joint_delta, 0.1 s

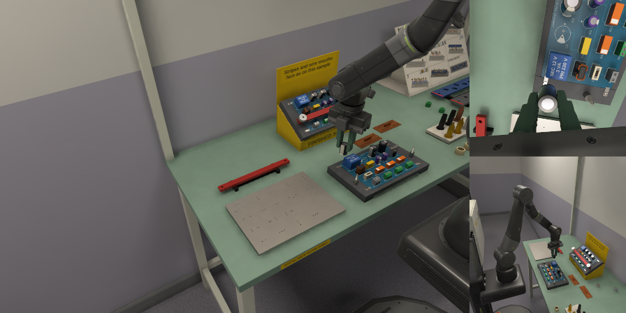R joints -17 29 105 0 45 92, 453 53 102, 0 0 -100, -97 -26 0, 23. Torso joints 506. Base. Camera -99 684 693, 72 -33 -61, -48 -88 -8

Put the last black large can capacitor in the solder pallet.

R572498519498484545477 B500500500
